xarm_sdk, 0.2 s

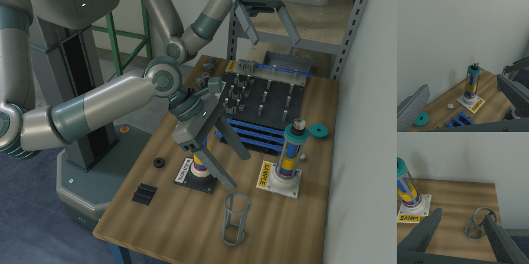R 773 -315 188, 65 5 -75, 8 -100 0, 80. L 703 52 303, 71 -61 -35, -57 -79 23, 128. Camera 939 -780 787, -35 61 -71, 87 50 1
right.set_servo_cartesian([772.6, -315.2, 187.5, 179.8, -41.0, 5.0])
right.set_gripper_position(530)
left.set_servo_cartesian([702.8, 51.6, 302.9, 146.8, -65.5, -5.0])
left.set_gripper_position(850)

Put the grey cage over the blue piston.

right.set_servo_cartesian([780.4, -357.5, 180.5, 180.1, -42.0, 2.7])
left.set_servo_cartesian([703.1, 51.8, 302.7, 146.7, -65.6, -5.0])
